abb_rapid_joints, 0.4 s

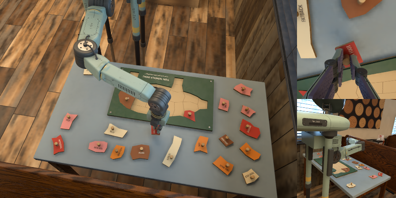R joints 0 96 -97 70 -82 86 -94, 741 362 74, 0 0 -100, -28 -96 0, 12. Torso joints 606. Base. Camera 1187 388 1069, -51 -8 -86, -16 99 0
MoveAbsJ [-0.1,96.3,-96.6,70.5,-82.0,85.7,-93.9], vmax, fine, tool0;
g_MoveTo 12.4;
Set_torso [606.4];
Set_base [0.0,0.0,0.0];

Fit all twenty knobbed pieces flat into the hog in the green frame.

MoveAbsJ [0.9,99.5,-96.4,86.2,-80.0,84.2,-51.9], vmax, fine, tool0;
g_MoveTo 8.2;
Set_base [-0.1,0.0,0.0];
